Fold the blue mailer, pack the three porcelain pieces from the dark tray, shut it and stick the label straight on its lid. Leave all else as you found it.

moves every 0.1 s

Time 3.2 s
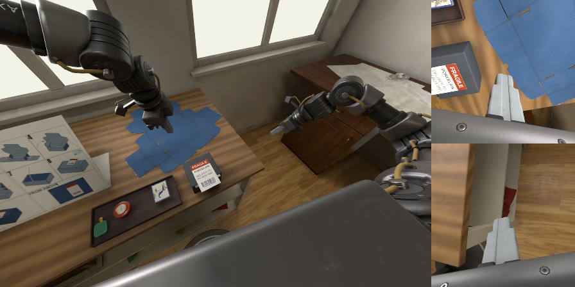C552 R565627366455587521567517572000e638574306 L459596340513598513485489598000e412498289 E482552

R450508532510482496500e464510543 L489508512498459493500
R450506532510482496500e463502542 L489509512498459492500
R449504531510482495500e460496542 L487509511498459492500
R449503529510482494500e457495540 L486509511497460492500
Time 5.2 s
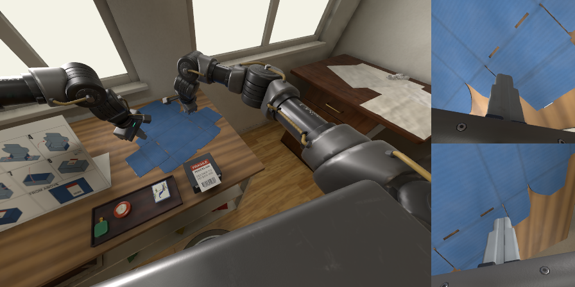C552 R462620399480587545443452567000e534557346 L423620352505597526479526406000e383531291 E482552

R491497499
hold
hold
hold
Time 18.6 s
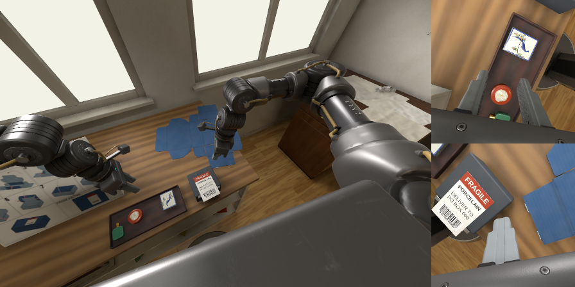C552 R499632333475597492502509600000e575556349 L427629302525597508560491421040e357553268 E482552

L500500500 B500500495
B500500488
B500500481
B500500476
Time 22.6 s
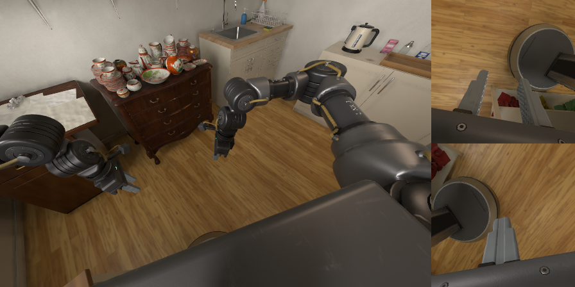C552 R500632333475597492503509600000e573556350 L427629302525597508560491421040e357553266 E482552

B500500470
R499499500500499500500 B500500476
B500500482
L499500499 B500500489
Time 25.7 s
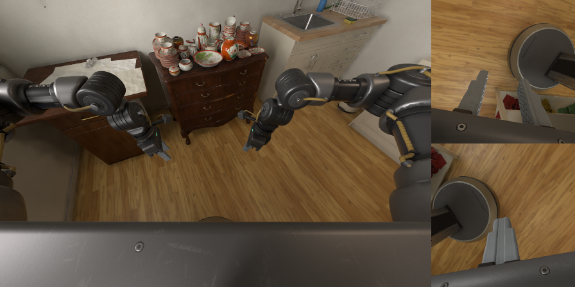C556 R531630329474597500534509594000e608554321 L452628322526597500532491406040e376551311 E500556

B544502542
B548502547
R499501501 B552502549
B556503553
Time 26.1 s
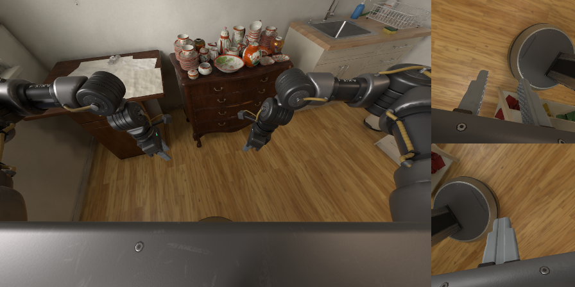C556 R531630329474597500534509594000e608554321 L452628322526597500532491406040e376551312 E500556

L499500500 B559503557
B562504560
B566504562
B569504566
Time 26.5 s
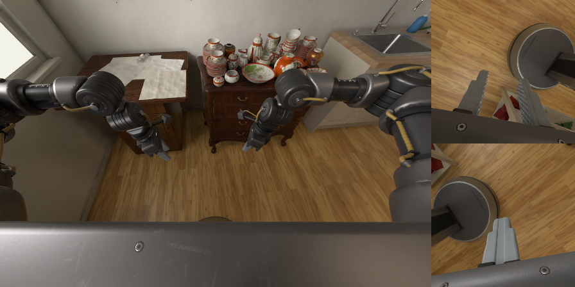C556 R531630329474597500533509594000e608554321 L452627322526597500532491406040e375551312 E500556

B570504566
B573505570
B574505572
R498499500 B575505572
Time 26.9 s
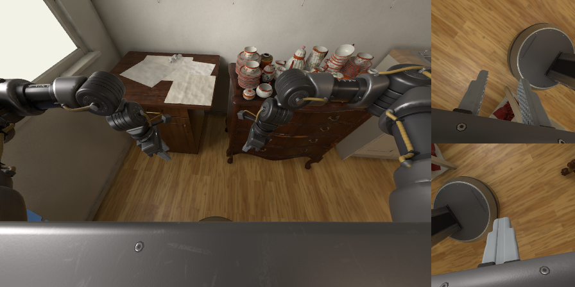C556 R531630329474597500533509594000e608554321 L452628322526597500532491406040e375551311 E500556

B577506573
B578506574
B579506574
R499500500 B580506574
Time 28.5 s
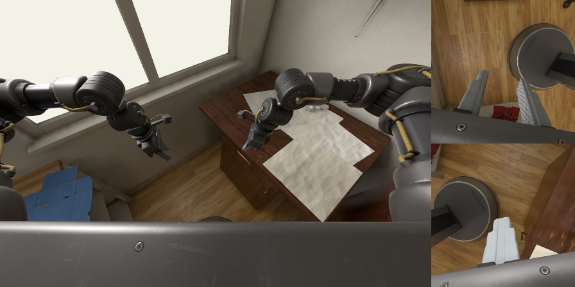C556 R531630329474597500534509594000e608554320 L452628322526597500532491406040e376551311 E500556

B552503546
B548503542
B544502539
B539502532
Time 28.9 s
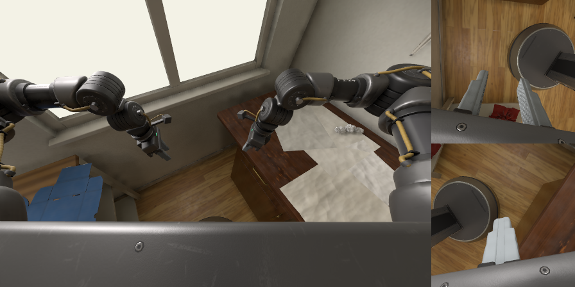C556 R531630329474597500533509594000e608554320 L452628322526597500532491406040e376551311 E500556

R501499498 B536501529
L501499499 B531501525
B526501520
B520501516
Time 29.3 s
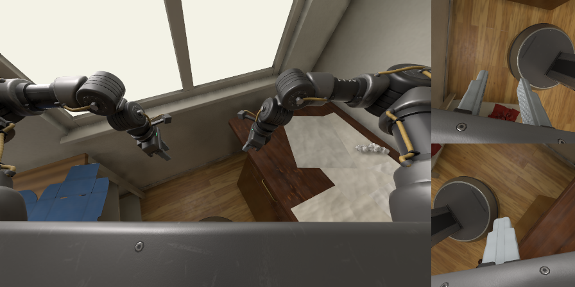C556 R531630329474597500534509594000e607554323 L452628322526597500532491406040e375551311 E500556

R501499499 L501500499 B515500511
B511500508
B506500505
B502500504
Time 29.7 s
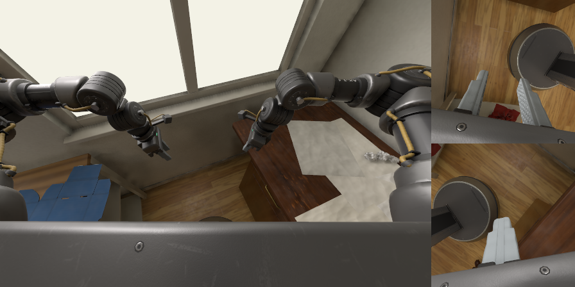C556 R532630329474597500533509594000e608554320 L453628322526597500532491406040e376551311 E500556

R500500499 B500500507
B500500515
B500500523
L498500500 B500500529
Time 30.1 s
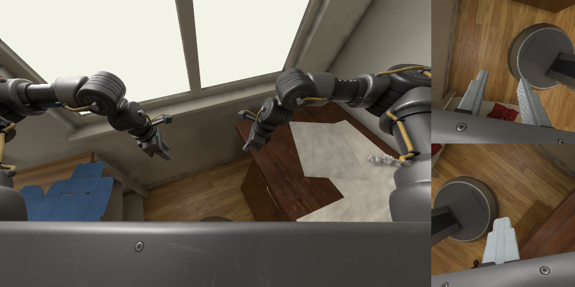C556 R531630329474597500534509594000e608554321 L453628322526597500532491406040e376551312 E500556

R498500501 B500500534
B500500540
B499500546
B499500551
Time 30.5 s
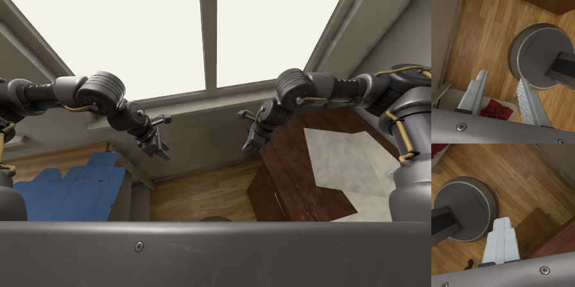C556 R531630329474597500534509594000e608554321 L452628322526597500532491406040e376551311 E500556

B500500556
B500500563
R499500500 L499500500 B500500567
B499500571
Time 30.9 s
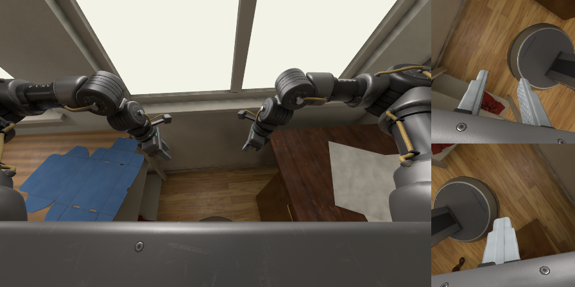C556 R531630329474597500534509594000e608554320 L452628322526597500532491406040e376551311 E500556

B500500575
B499500579
B500500582
B499500585
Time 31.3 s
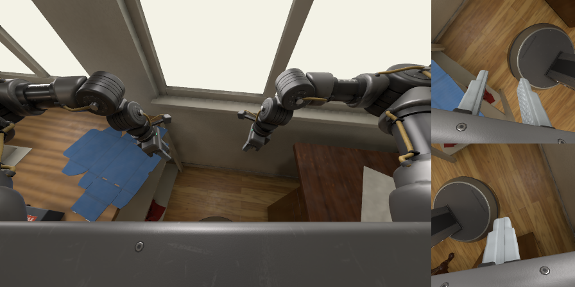C556 R531630329474597500534509594000e605554324 L452628322526597500532491406040e373551307 E500556

R499500500 B500501586
B499501588
B500501589
B499501590
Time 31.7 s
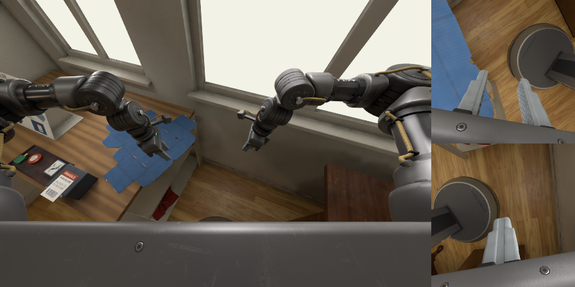C556 R531630329474597500534509594000e608554321 L452628322526597500532491406040e376551311 E500556

B500501590
L499500499 B499501588
B499501588
B499501586
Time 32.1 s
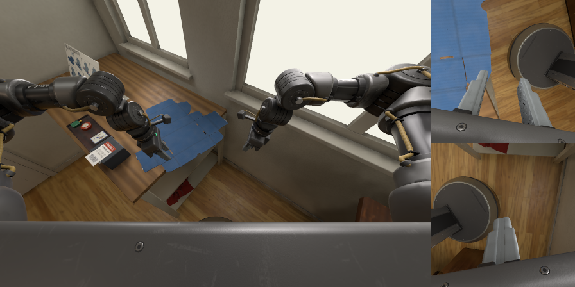C556 R531630329474597500534509594000e608554321 L452628322526597500532491406040e376551311 E500556

B500501585
B500501582
B499501577
B499501574
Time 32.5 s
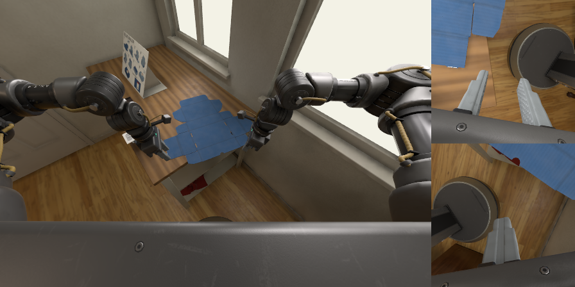C556 R531630329474597500534509594000e605554324 L452628322526597500532491406040e373551307 E500556

R501499499 L501499500 B499501570
B499501565
B499501560
R501500500 L501500500 B499501556
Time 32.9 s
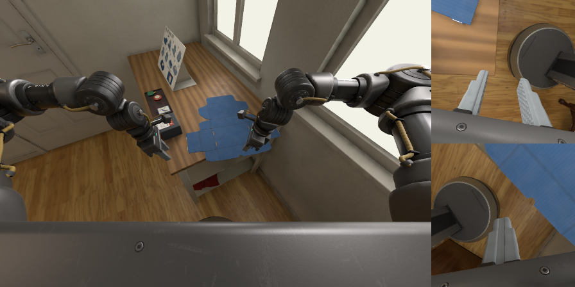C556 R531630329474597500534509594000e606554323 L452628322526597500532491406040e374551308 E500556

B499501550
B499501544
R501500499 B499501538
B500501531
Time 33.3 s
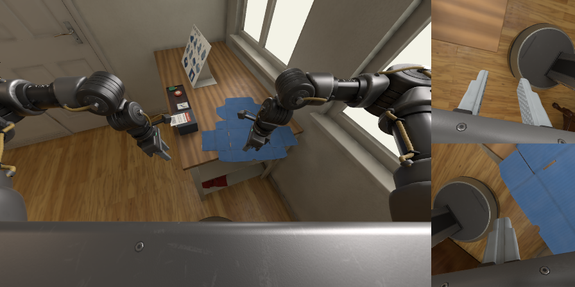C556 R531630329474597500533509594000e608554321 L452628322526597500532491406040e376551311 E500556

L501500500 B500501525
B499501517
R501500500 L502500501 B499501510
hold
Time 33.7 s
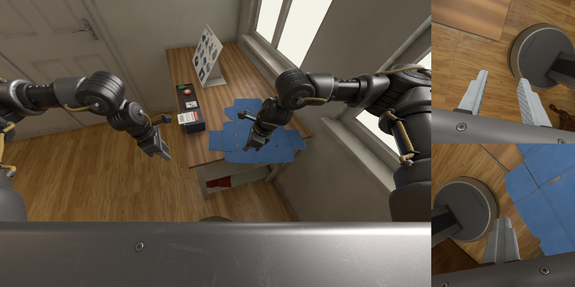C556 R531630329474597500534509594000e608554321 L453628322526597500532491406040e376551311 E500556

hold
L500500500
hold
hold
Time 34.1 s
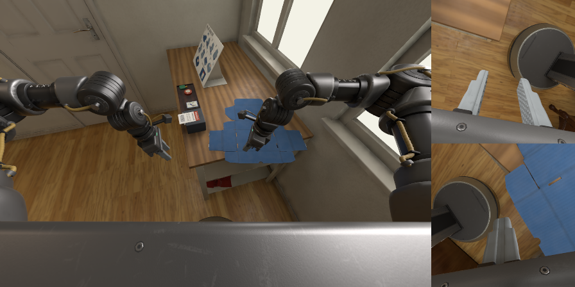C556 R531630329474597500534509594000e608554321 L453628322526597500532491406040e376551311 E500556

R500496515506496502540 L527508493500511491500 B500500500
R500491530512491503540 L554516486499522481500
R501489540516488504540 L572520481500529474500
R500489541516488504540 L574517482503528472500
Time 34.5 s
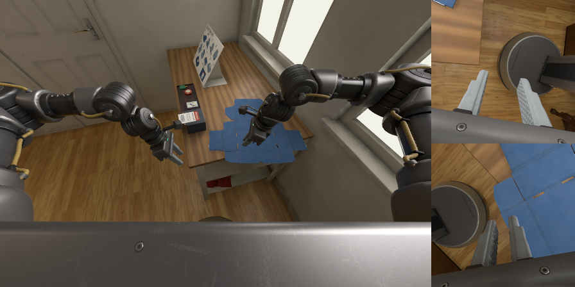C556 R532628336472596508526500596016e610553320 L465631319539592493513487402040e380561313 E500556

R500488540516488505540 L575513482507526469500e518548502
R499487539516488505533 L575508483510524467500
R500487539517488505500 L573504485513521465500
R500488537516488504500e511502493 L570501488516516465500e511535495
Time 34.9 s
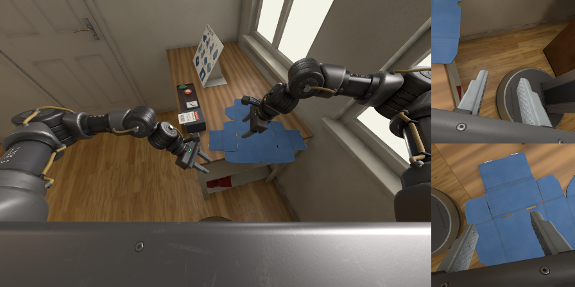C556 R531623354462590524509478597070e615554317 L497636311571568480472502404040e387580314 E500556

R502489533516488505500e514503491 L566500493520511464500e520558483
R503489527517488505500 L562498497523506465500e521564476
R505491520517488505500 L555499501525500466500e521570468
R505488515517488505500 L548498507528494468500e522557469
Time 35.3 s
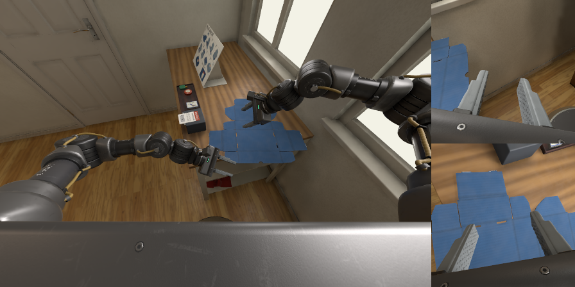C556 R533619365452580535496458590070e620556313 L521636309593534486471542414040e396602307 E500556

R507491511516488505500 L539503511530488473500
R507491508516488505500 L530507515531482478500
R507491506517488505500 L520513517531477483500
R508490505517488505500 L510520517530473489500
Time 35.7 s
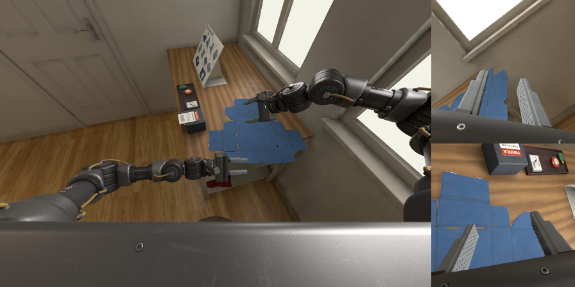C556 R535615368441569543485439577070e628560306 L534638315599504512505577436040e404622292 E500556

R508491505517488504500 L500527515529470496500
R508491505516488504500 L492534512528468503500
R508491504516488505500 L484540507525467510500
R508491504516488505500 L478545502522467515500e524527446
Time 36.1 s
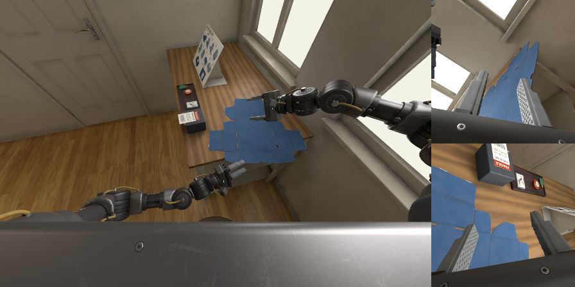C556 R538611370431555546478422559070e635564299 L532650319587493549522594474040e413636273 E500556

R508491504517488505500 L472548494519468520500e523522447
R508491504517488505500 L471547490516471523500
R508491503516488505500 L484533498509480517500
R508491503516488505500 L502514511
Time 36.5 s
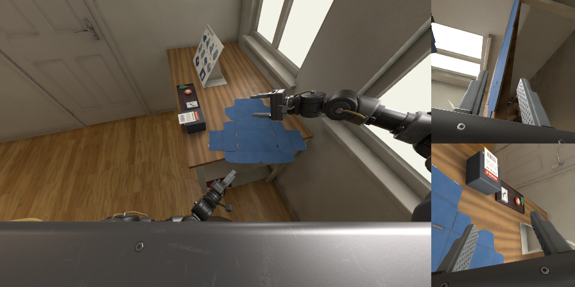C556 R541608372420540545475410536070e638568295 L523667318565500576501600499040e421643256 E500556

R508491504516488505500 L513502520
R508493504516488504500 L515501520
R505495502510492503500 L510500513
R502497500
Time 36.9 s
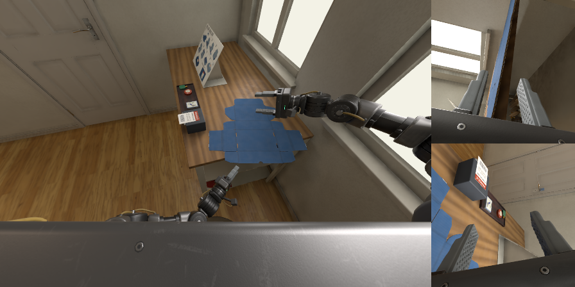C556 R544605373412528539476404515070e639570292 L528668324563500577500600500040e428643258 E500556

hold
R499499500500500500500
hold
hold
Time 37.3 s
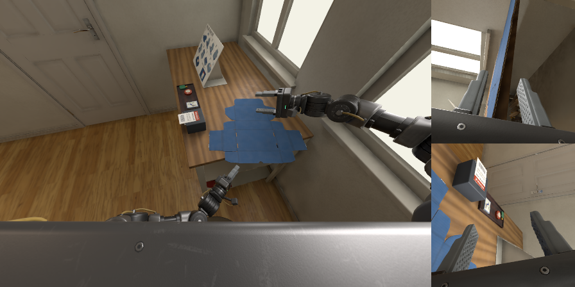C556 R545605373412527538476404514070e639570293 L528668324564500577500600500040e428643258 E500556

L508500509
L515500518
L519499523
R500501500 L517500521
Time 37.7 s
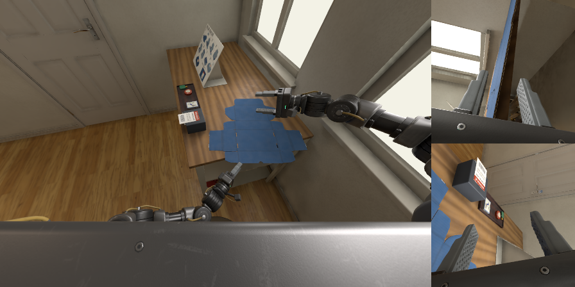C556 R544605373412527538476404514070e639570293 L533668330564500577501600500040e433643261 E500556

L514500518
L512500515
L508499510
hold
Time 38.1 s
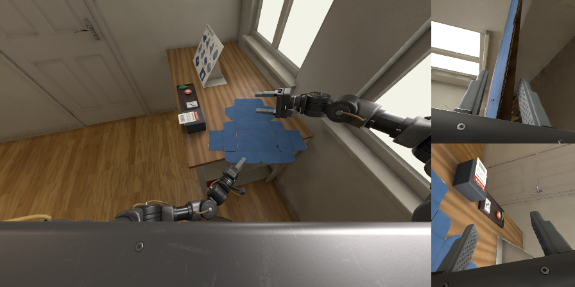C556 R544605373412527538476404514070e639570293 L537667336564500577501600500040e439641265 E500556

hold
L499500499500500500460
hold
hold
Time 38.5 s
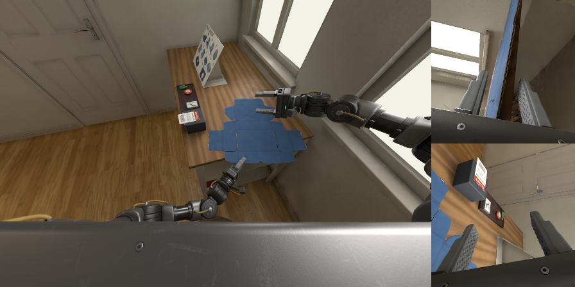C556 R544605373412527538476404514070e639570293 L537668336564500577500600500040e439641265 E500556

hold
hold
L500500500
hold
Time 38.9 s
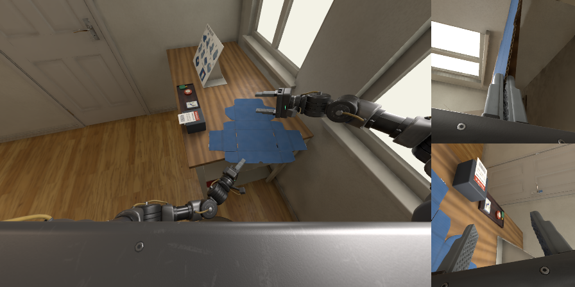C556 R544605373412527538476404514070e639570293 L537667336564500577500600500003e439641265 E500556

hold
L500500500505500500500
L501499499510500500500
L501496498513500500500
L501493497513500500500
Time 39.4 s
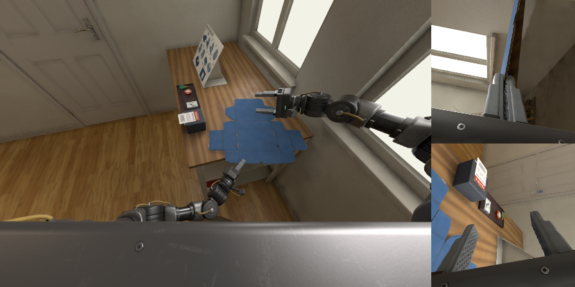C556 R544605373412527538476404514070e639570293 L538667336564494577500600508003e442641264 E500556

L499490495513500500500
L497487493514500500500
L493485491512500499500
L491484489510500499500
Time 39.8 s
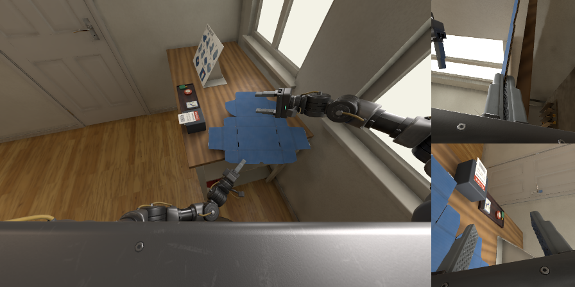C556 R544605373412527538476404514070e639570293 L537663333564480574500597526003e443642263 E500556

L489483488509499499500
L489484488508500500500
L492490492505500500500
hold
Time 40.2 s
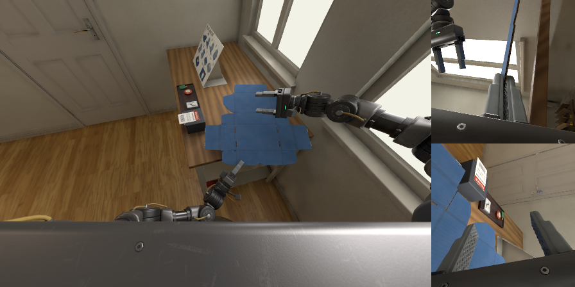C556 R544605373412527538476404514070e639570293 L533657329564473572500594535003e438642263 E500556

hold
hold
L489499494504500499500
L477498488507500499500
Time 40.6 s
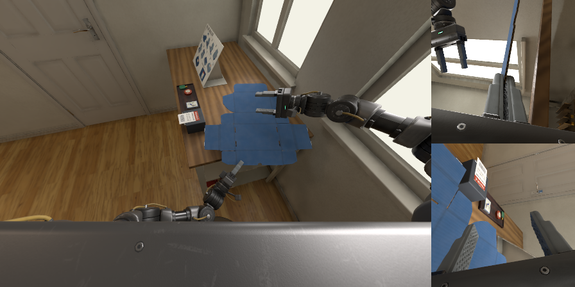C556 R544605373412527538477404514070e639570293 L532657328563472572500593536003e437642262 E500556

L468499484509500500500
R500499499501500500500 L467498484508500500500e476500495
R504500497504497501500 L466500484508499500500e476500494
R509501495508494502500 L464501485509499499500
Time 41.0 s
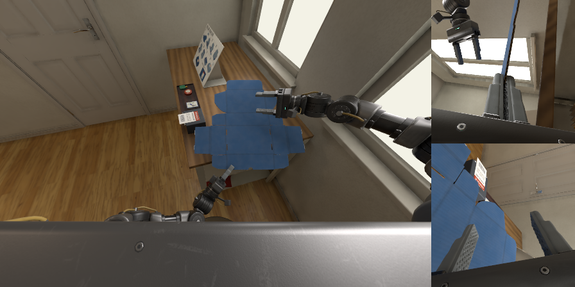C556 R545605373411526538477404512070e639571292 L519657322563465569500589545003e428643260 E500556

R513502494510492503500 L462505485509500499500
R513501493511492503500 L459506485509500500500
R512501493511492503500 L459507485508500500500
R512501493511492503500 L459507486508499500500
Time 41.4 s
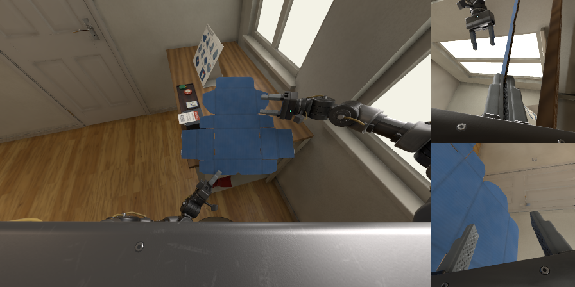C556 R550605370407518531480402496070e640572290 L504659317563458565500584555003e419643255 E500556

R513501493511492503500 L462507488507499499500
R513501493511492503500 L464505490506499500500
R513502493511492503500 L467504491504500500500
R511503494511492503500 L466504491504500500500
